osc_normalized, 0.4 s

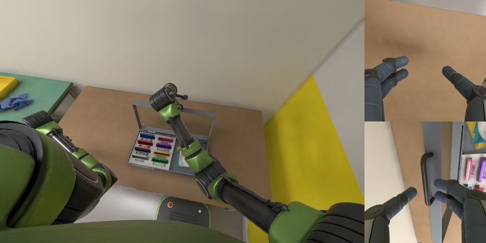R 590 162 1165, 34 1 -94, -94 -1 -34, 27, tips 0 -22 144, 12 22 146, -12 22 146. L 296 712 1052, 0 0 -100, -5 100 0, 54, tips 0 36 145, 12 -35 147, -12 -35 146. Base. Camera 101 17 1784, 52 10 -85, 19 -98 0

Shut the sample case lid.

[0.040, -0.002, -0.116, 0.000, 0.000, 0.000, 0.57, 0.000, -0.009, 0.007, 0.000, 0.001, 0.006, 0.000, 0.002, 0.006, 0.000, 0.000, 0.000, 0.000, 0.000, 0.000, 0.14, 0.000, 0.000, 0.000, 0.000, 0.000, 0.000, 0.000, 0.000, 0.000, 0.000, 0.000, 0.000]
